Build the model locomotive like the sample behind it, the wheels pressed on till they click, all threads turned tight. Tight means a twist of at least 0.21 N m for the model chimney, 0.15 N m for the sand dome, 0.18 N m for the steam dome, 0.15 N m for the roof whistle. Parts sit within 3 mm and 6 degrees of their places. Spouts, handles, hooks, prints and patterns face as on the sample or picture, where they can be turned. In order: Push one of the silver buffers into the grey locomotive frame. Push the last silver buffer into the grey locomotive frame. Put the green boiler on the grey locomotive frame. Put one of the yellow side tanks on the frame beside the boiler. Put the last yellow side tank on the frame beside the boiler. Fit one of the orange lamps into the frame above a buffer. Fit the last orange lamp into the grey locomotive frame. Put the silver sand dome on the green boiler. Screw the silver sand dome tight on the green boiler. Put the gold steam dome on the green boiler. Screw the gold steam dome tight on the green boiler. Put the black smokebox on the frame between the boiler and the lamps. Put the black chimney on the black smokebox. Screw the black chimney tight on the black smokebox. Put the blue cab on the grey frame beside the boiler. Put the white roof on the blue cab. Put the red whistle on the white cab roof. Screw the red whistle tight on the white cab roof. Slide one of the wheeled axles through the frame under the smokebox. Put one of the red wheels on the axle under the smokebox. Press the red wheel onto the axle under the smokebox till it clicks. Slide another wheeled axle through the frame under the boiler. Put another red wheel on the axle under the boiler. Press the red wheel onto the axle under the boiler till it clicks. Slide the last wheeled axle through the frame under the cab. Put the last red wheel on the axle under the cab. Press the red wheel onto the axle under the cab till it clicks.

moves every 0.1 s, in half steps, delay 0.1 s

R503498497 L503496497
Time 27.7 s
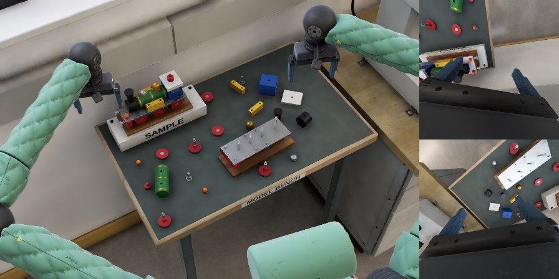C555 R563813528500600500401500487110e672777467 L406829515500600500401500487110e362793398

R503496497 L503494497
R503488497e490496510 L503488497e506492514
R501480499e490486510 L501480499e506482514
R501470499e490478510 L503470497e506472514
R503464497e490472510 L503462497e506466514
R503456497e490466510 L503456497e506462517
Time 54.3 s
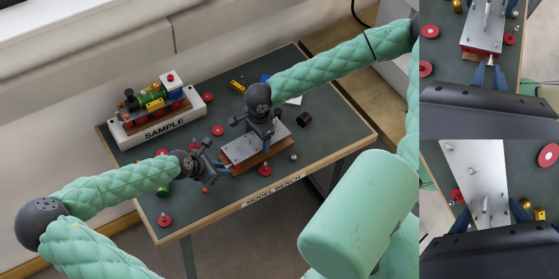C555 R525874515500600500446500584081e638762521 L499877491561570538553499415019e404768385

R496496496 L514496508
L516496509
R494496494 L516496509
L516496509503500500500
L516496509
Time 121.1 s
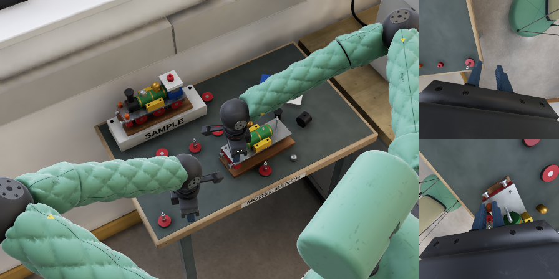C555 R507868495500600500478500598013e621767525 L475848436500600501513501401031e403717365

R500496497
hold
hold
hold
hold
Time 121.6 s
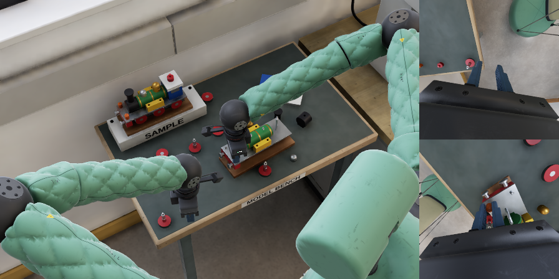C555 R507869495500600500478500598013e621767525 L475849436500600500513500401031e403717365

R500488497500500500500
R500496497
hold
L500498497
hold
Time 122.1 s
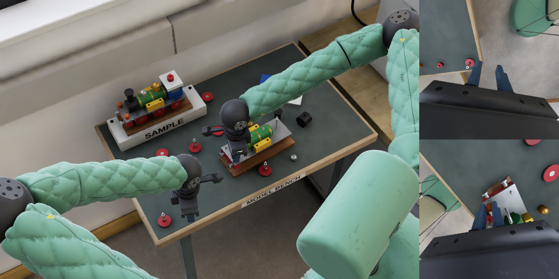C555 R507869495500600500478500598013e621767525 L475848436500600501513501401031e403717365

R500498497500500500510
R500498497500500500505
hold
hold
hold
R501486496
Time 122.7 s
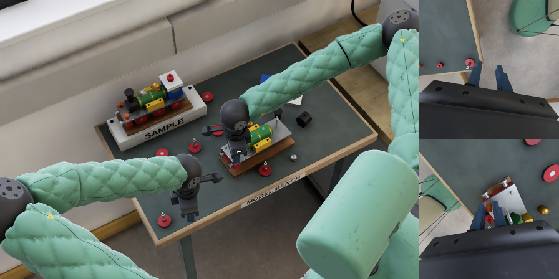C555 R507869495500600500478500598018e621767525 L475848436500600500513501401031e403717365

R500476497
R500470497
R500474497
R500480497
R499486499
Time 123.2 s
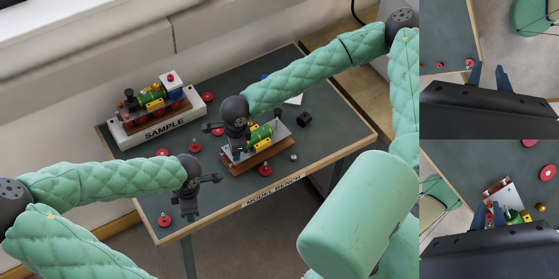C555 R507864495500600500478500598018e622765525 L475848436500600501513501401031e403717365

hold
R500494497
R500496497500500500482
hold
hold
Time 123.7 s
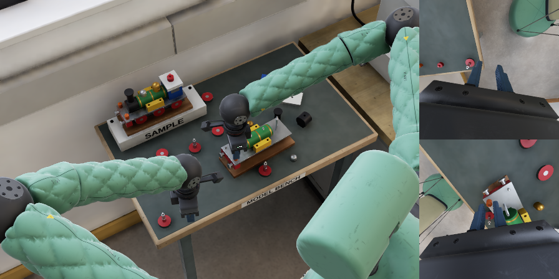C555 R507863495500600500478500598018e622765525 L475848436500600500513501401031e403717365

hold
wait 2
R501500496
R501504496
R500506497
R500508497
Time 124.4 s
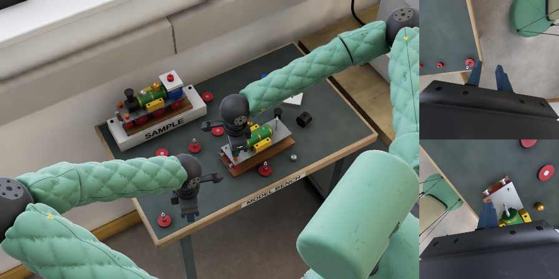C555 R507863495500600500478500598000e622765525 L475848436500600501513501401031e403717365

R500510497
R500510497
R500512497
R500516497
R500518497
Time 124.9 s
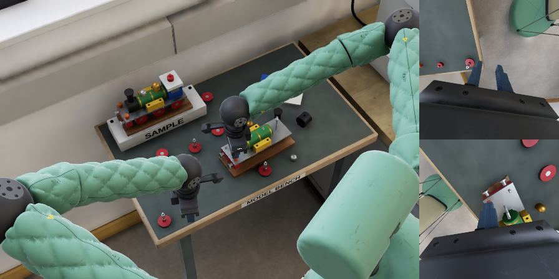C555 R507865495500600500478500598000e622766525 L475848436500600501513501401031e403717365

R501520499
R503520497
R503526497e482510502
R501530499
R500534497
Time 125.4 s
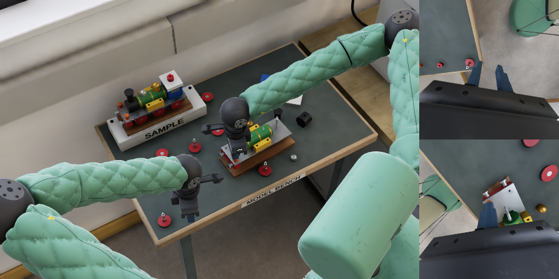C555 R507866495499600500478500598000e621766525 L475848436500600501513501401031e403717366

R499498499
hold
hold
hold
hold
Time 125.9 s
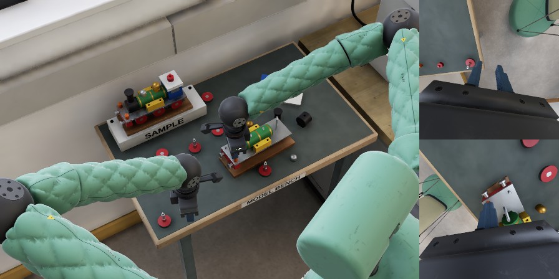C555 R506866496500600499478501598000e621766525 L474849437500600500513500401031e403717365

hold
hold
R500496497 L500500497
L500500497
hold
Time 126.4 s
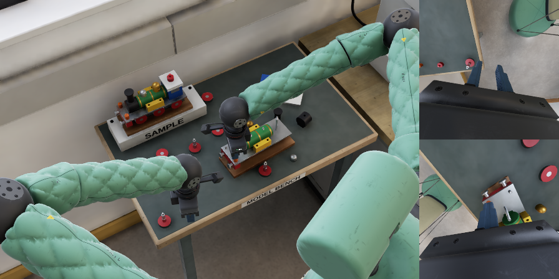C555 R507866495500600500478500598000e621766525 L475848436500600501513501401031e403717365

hold
R500496497500500500511
hold
R500498497
hold
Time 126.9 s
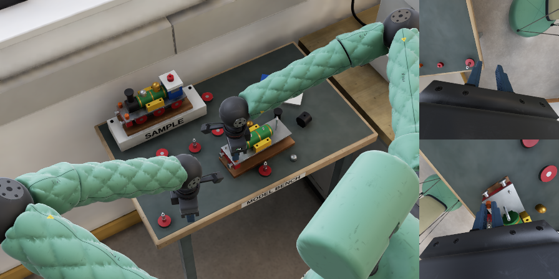C555 R507866496500600499478501598011e621766525 L475848436500600501513501401031e403717365

hold
R501488496
R503478494
R497468494
R489468497501502499518
R469478501
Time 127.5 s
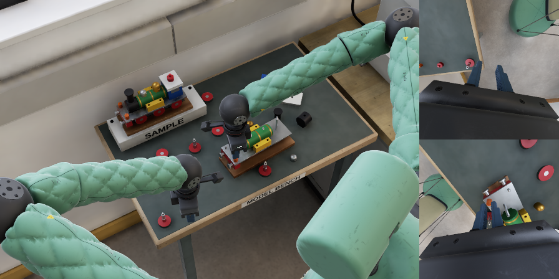C555 R506862495500600500479500598011e622765525 L475848436500600500513501401031e403717365

R449498504500500500500
R427514508
R408522509e395514506
R394526510e384516503
R391526510e381524497
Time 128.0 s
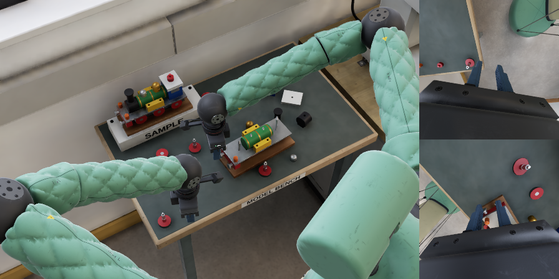C555 R489864497500600499479501598029e607766526 L475849436500600500513500401031e403717365

R393526508e385528493
R394522510e389526489
R391524510
R393524511
R393526511
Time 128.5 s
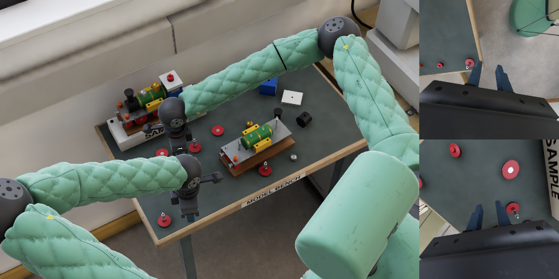C555 R460872500500600499479501598029e579770523 L475848436500600501513501401031e403717365

R393526511
R400524510
R411520509
R432514507
R453508505
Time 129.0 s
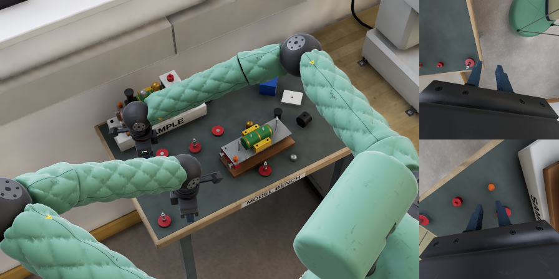C555 R434879503500600499479501598029e555778516 L474849436500600501513501401031e403717366

R473502502
R486500500
R494500500
hold
hold
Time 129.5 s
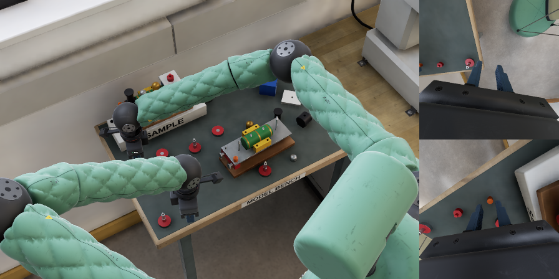C555 R428880504500600500479500598029e548780513 L475848436500600501513501401031e403717365

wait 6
R503496500
hold
hold
hold
R499508501
R497518503e474518487
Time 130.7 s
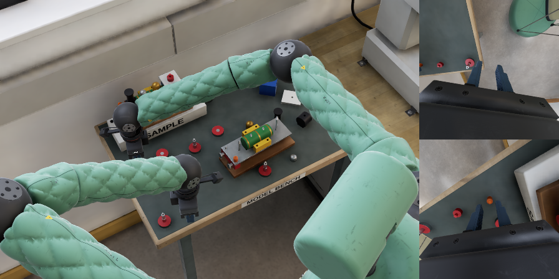C555 R428880504500600500479500598029e548780513 L474849436500600501513501401031e403717365

R499528501e473522485
R499526499e480526486
R501522499
R501512499
hold
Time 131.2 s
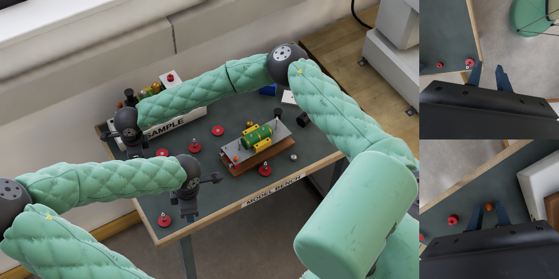C555 R428887505500600500479500598029e546783512 L474849436500600501513501401031e403717366

hold
R501496499503500500478
hold
hold
hold
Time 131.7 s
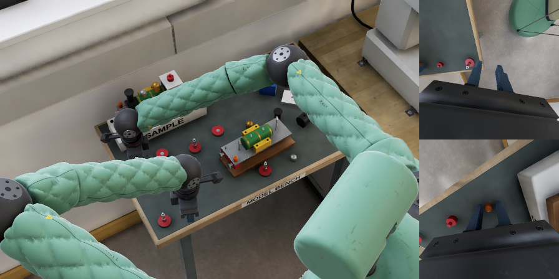C555 R428887505500600501479499598029e545783511 L474848436500600501513501401031e403717365

hold
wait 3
R503484497
R506472497
R518464498
R537466499
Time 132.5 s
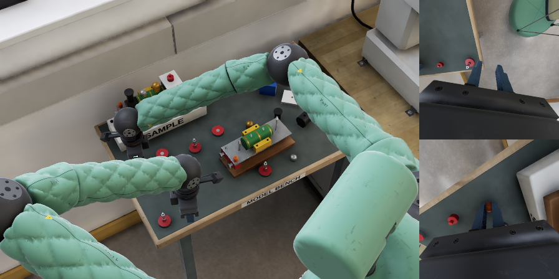C555 R428885505500600501479499598013e546782512 L474849436500600501513501401031e403717365

R564468500
R589468502
R606468502
R615468501
R616468500
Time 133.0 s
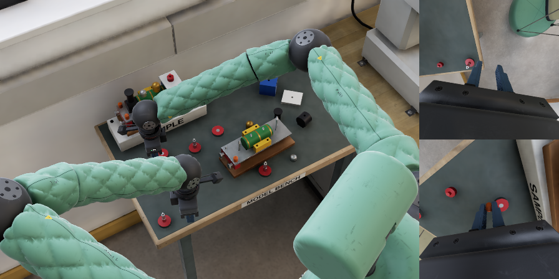C555 R446877505500600501479499598013e564775519 L474849436500600501513501401031e403717365

R613468500e597482520
R613470500e598480516
R616468500499500499500e599482512
R613468500e601486507
R612470499e595488502
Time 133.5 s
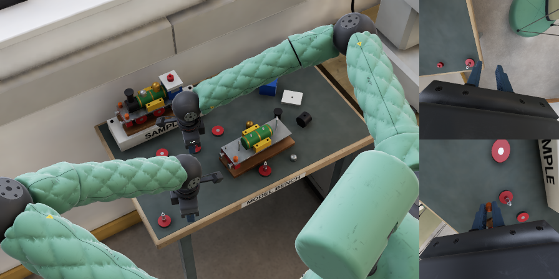C555 R475870506499600501479499598013e592769525 L475848436500600501513501401031e403717365

R596472498
R579478498
R555492497
R531500499
R510506498
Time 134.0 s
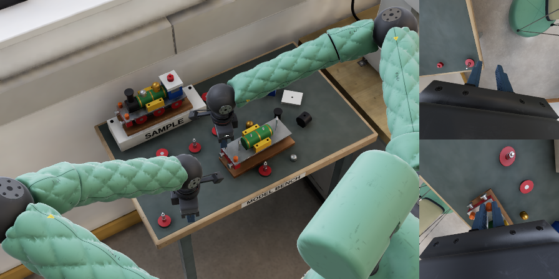C555 R498864507499600500479500598013e616765525 L475849436500600500513501401031e403717365

R503506497
R500502497
hold
hold
hold
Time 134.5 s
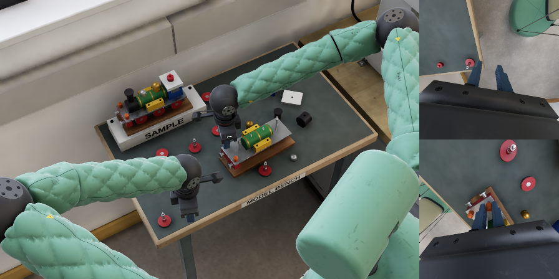C555 R500866507500600500479500598013e617766525 L475849436500600500513501401031e403717365

hold
hold
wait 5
R498496496
hold
hold
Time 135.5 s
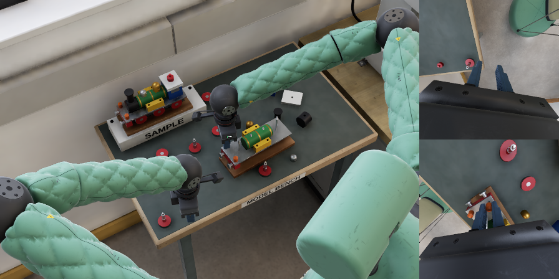C555 R500866507500600500479500598013e617766525 L475849436500600500513501401031e403717365

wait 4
R500498497
R500500497
R503500497500498500500
R503500497
R503502497
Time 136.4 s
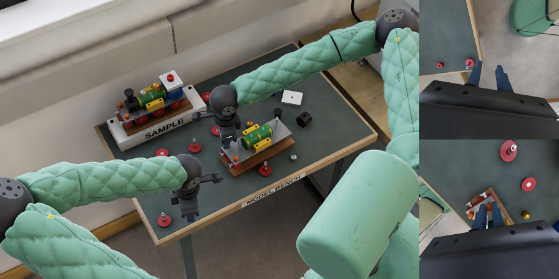C555 R500866507500600500478500598013e617766525 L475849436500600501513501401031e403717365

R500506497
R500508497
R500508497
R500508497
R500512497
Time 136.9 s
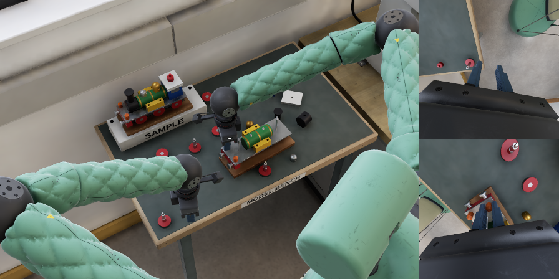C555 R500868507500600500478500598013e617767525 L475848436500600501513501401031e403717365

R500514497
R500498497
hold
hold
R500494497
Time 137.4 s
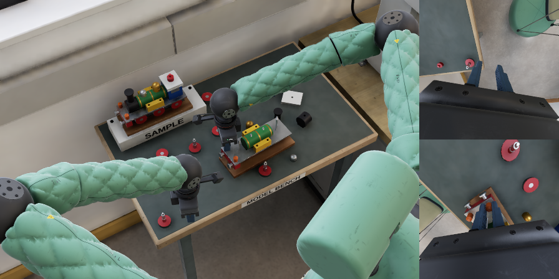C555 R500869507500600500478500598013e617768525 L475849436500600500513500401031e403717366

hold
hold
R500494497500500500510
R500494497500500500506
hold
hold
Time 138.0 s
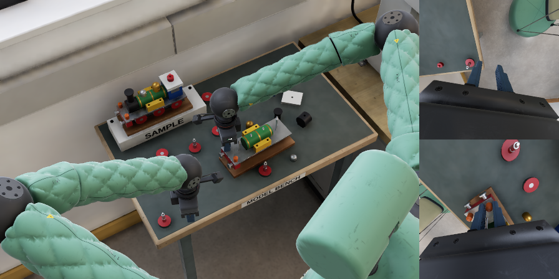C555 R500869507500600500478500598022e617768525 L475849436500600501513501401031e403717365

hold
R500492497
R500484497
R500478497
R500476497
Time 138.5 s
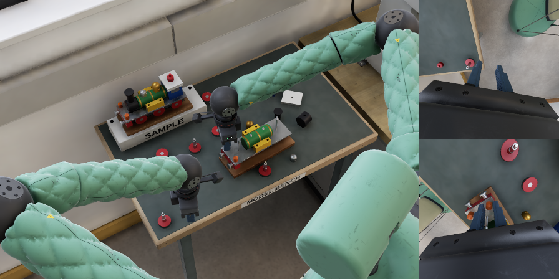C555 R500867507500600500478500598019e617767525 L475849436500600500513501401031e403717365

R500478497
R500482497
hold
hold
R500496497500500500481
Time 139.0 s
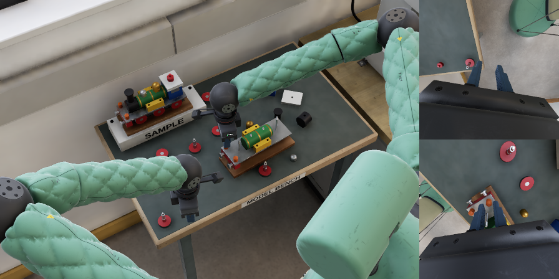C555 R500864507500600500478500598019e618766525 L475849436500600501513501401031e403717365

hold
hold
hold
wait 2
R500498497
R500504497
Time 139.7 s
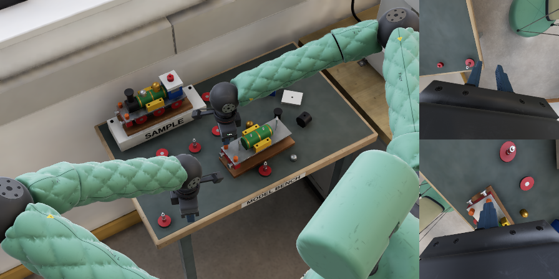C555 R500863507500600500478500598000e618766525 L475849436500600501513501401031e403717365

R501508496
R501508496
R500508497
R500508497
R500514497
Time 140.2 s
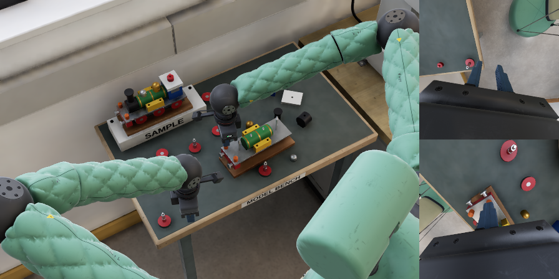C555 R500865507500600500478500598000e618767525 L475848436500600501513501401031e403717365

R500518497
R501520499
R501520499
R501524499
R500528497
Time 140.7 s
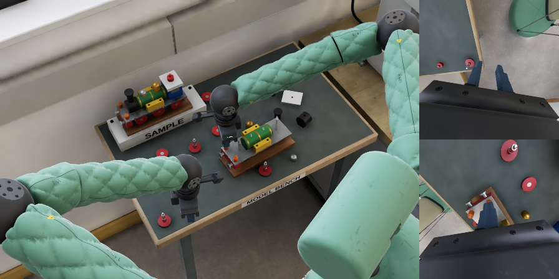C555 R500866507500600500478500598000e617768525 L475848436500600501513501401031e403717366

R500534497
R500538497
R499498499
hold
R499500499
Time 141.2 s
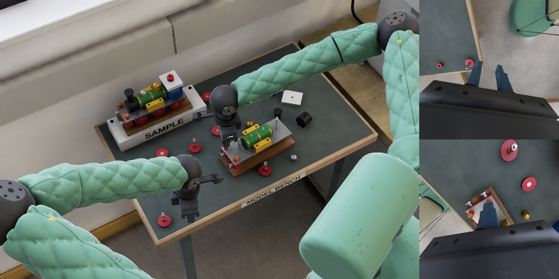C555 R500866507500600500478500598000e617768525 L475849436500600500513500401031e403717366

hold
hold
hold
R501496496
hold
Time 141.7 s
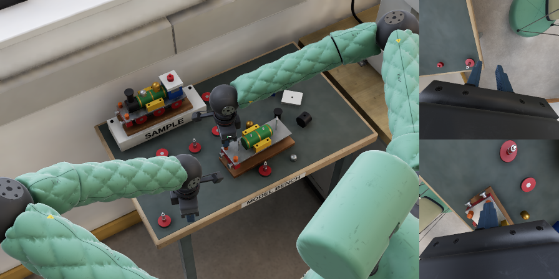C555 R500866507500600500478500598000e617768525 L475848436500600501513501401031e403717365

hold
hold
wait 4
R500496497500500500511
hold
hold
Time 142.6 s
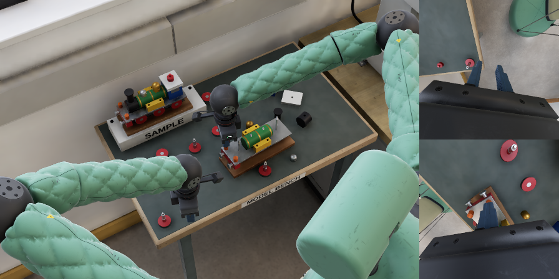C555 R500866507500600500478500598000e618768525 L475848436500600501513501401031e403717365

hold
R500496497
R500488497
R501478496
R507466496
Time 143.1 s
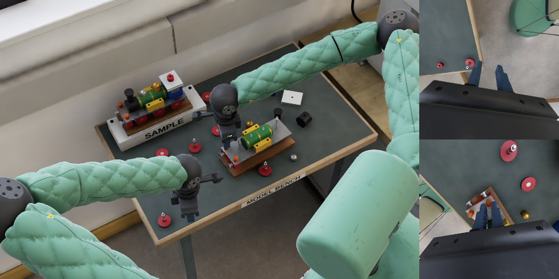C555 R500865507500600500478500598011e618768525 L475849436500600500513501401031e403717365

R518460495500502500526
R541462495
R561472494
R583480494
R599484492501500499500e586496479
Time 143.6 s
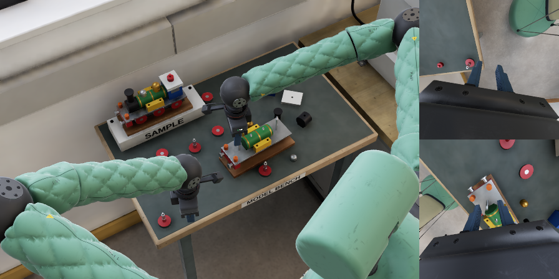C555 R509857507499600500479500598037e628765524 L475848436500600501513501401031e403717366

R607490492e594500474
R606498493e595504469
R606516493e594514465
R597532493e581514467
R586556494
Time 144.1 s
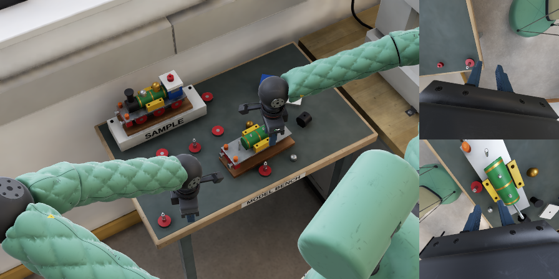C555 R537858506500600500479500598037e655765516 L475848436500600501513501401031e403717365

R572570494
R558578494
R542568496
R531550496
R521532495
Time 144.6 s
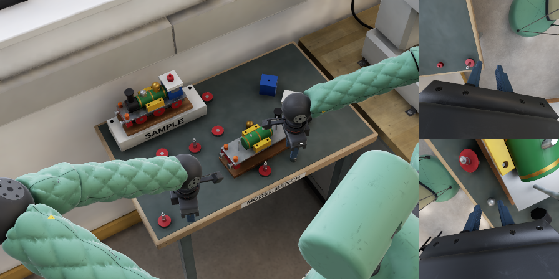C555 R553876505500600500479500598037e668771509 L475849436500600500513501401031e402717365

R513518495
R506508497
R501502499501502501500
hold
R500496497500500500500
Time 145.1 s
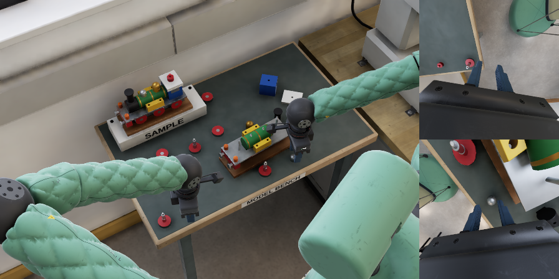C555 R555880505500600500480499598037e670772508 L475849436500600501513501401031e403717365

R500496497
hold
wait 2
R497506503
R496516507500498500500
R497524506e472502515
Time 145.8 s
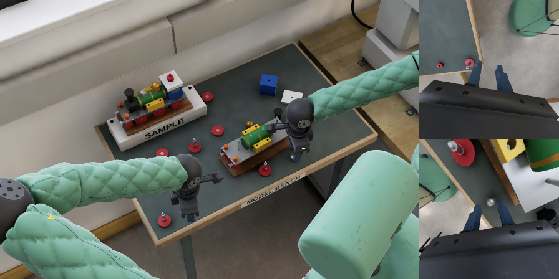C555 R555882506500600500479500598037e670773509 L475848436500600501513501401031e403717365

R499526501
R499520499
R500514497
L501498496
hold
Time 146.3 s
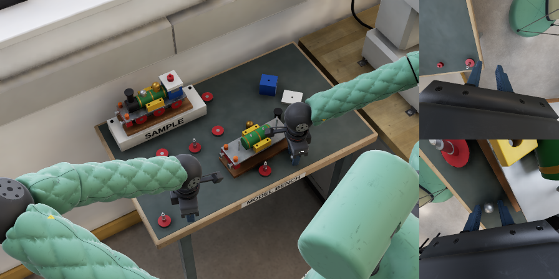C555 R554887507500600500478500598037e666773510 L475849436500600500513501401031e403717365

hold
R500496497500500500478
hold
hold
hold
hold
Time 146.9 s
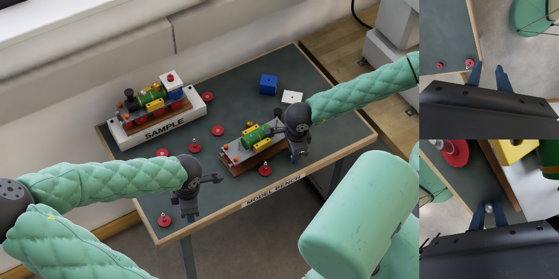C555 R554887507500600500478500598022e666773510 L475849436500600500513501401031e403717365

hold
R500498497500500500492
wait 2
R500484497
R500468497
R493442499500494500500
R486418498500486500500
R476398499501478499500
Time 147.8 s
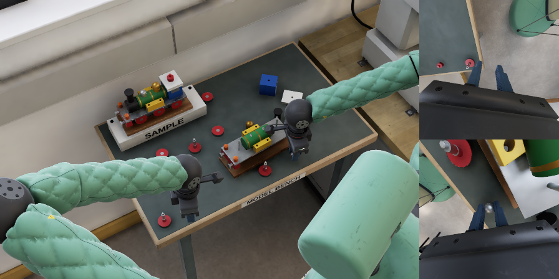C555 R554882507500600500477500597021e668772509 L475849436500600500513500401031e403717365

R472394501501474499500e490472507
R469396501500474500500e483470512
R468406502500476500500e478474512
R458428504500476500500e465480519
R442448506500476500500
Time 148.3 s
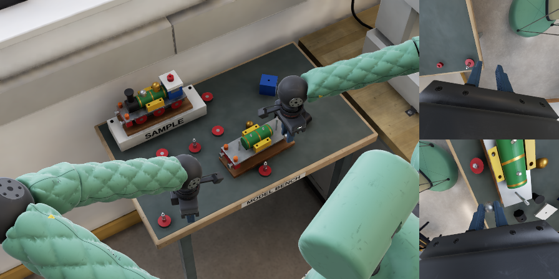C555 R547856508500600500457500590021e668766510 L475849436500600500513500401031e403717365

R424472508500476500500
R408490509500476500500
R408508509500476500500
R421518508500478500500
R449520504501486501500
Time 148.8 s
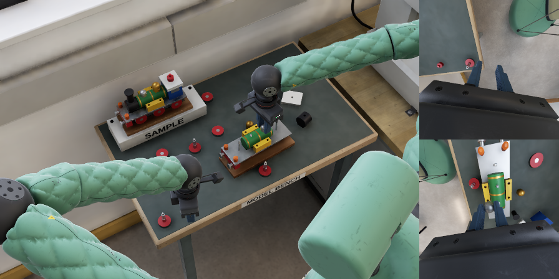C555 R527851510500600500438500579021e648762518 L475849436500600500513501401031e403717365

R472516501501492501500e454504514
R491512497e473502508
R497508497
hold
hold
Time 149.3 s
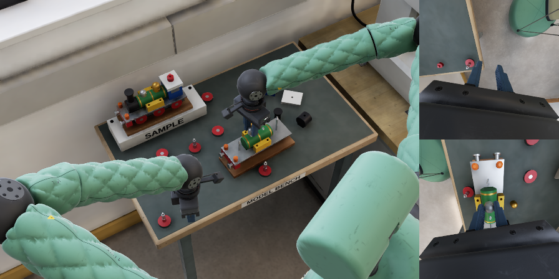C555 R519855511500600500433500574021e640763521 L475849436500600501513501401031e403717365

hold
hold
hold
hold
hold
hold
